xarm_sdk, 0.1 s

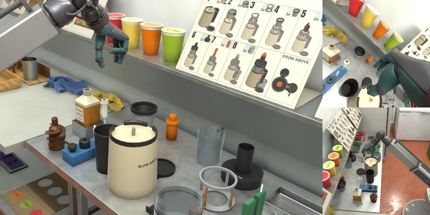R 686 -331 377, 0 0 -100, 100 -9 0, 51, tips 15 14 122, 23 80 123, 6 79 123, -8 32 79, -19 32 71. Base. Camera -111 -1040 711, 77 49 -41, 56 -83 6
arm.set_servo_cartesian([685.9, -330.9, 377.1, -179.8, 0.0, 84.8])
arm.set_gripper_position(463)
arm.move_thumb(15.2, 13.8, 122.2)
arm.move_index(23.3, 80.3, 123.3)
arm.move_middle(6.0, 78.5, 123.1)
arm.move_ring(-8.4, 31.7, 78.5)
arm.move_little(-18.6, 32.0, 71.3)
base.move(0.0, 0.0, 0.0)

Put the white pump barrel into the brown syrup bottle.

arm.set_servo_cartesian([711.8, -297.5, 346.4, -180.2, 0.0, 83.4])
arm.set_gripper_position(375)
arm.move_thumb(15.2, 19.2, 122.2)
arm.move_index(23.3, 74.9, 123.3)
arm.move_middle(6.0, 73.5, 123.0)
arm.move_ring(-8.6, 31.7, 79.0)
arm.move_little(-18.0, 32.1, 71.2)
base.move(0.0, 0.1, 0.0)
